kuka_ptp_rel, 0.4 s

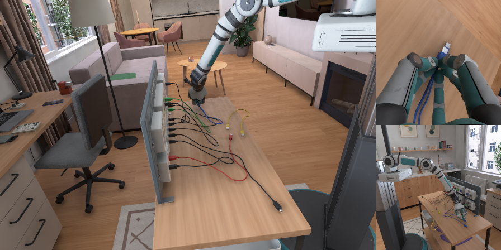R joints -1 90 57 105 -32 50, 754 -118 857, 35 -51 -79, -92 -34 -19, 10, tips 0 -13 145, 11 -4 144, 7 10 145, -7 12 146, -12 -6 146. Torso joints 943. Base. Camera 146 1029 1410, 45 -75 -48, -88 -47 -9

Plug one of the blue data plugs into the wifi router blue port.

PTP_REL {A1 0.34, A2 -11.97, A3 18.92, A4 -16.74, A5 3.93, A6 13.68}
GRIP(0.0)
